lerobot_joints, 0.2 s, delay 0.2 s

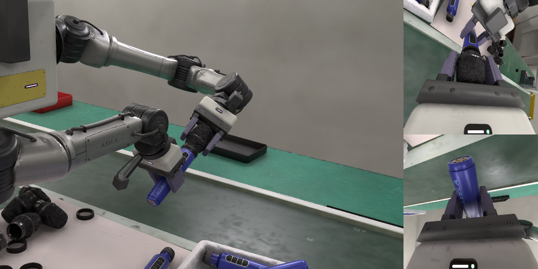R joints 75 18 -87 102 75 -61 1, 471 87 134, 6 50 -87, -99 12 0, 36. L joints 58 56 -61 105 122 -64 153, 483 184 201, -10 -83 -55, -85 -21 48, 53. Torso joints 278. Camera 985 -750 581, -44 84 -32, 87 48 7
{"right_j1.pos": 75.2, "right_j2.pos": 17.8, "right_j3.pos": -87.0, "right_j4.pos": 102.0, "right_j5.pos": 75.5, "right_j6.pos": -61.3, "right_j7.pos": 0.6, "right_grip.pos": 39, "left_j1.pos": 58.2, "left_j2.pos": 56.2, "left_j3.pos": -60.6, "left_j4.pos": 105.3, "left_j5.pos": 122.1, "left_j6.pos": -63.9, "left_j7.pos": 152.7, "left_grip.pos": 56, "t1.pos": 278.5}

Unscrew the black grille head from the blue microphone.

{"right_j1.pos": 75.1, "right_j2.pos": 17.9, "right_j3.pos": -87.0, "right_j4.pos": 102.1, "right_j5.pos": 75.3, "right_j6.pos": -61.2, "right_j7.pos": 0.6, "right_grip.pos": 0, "left_j1.pos": 58.2, "left_j2.pos": 56.2, "left_j3.pos": -60.6, "left_j4.pos": 105.4, "left_j5.pos": 122.0, "left_j6.pos": -63.9, "left_j7.pos": 152.9, "left_grip.pos": 72, "t1.pos": 278.5}
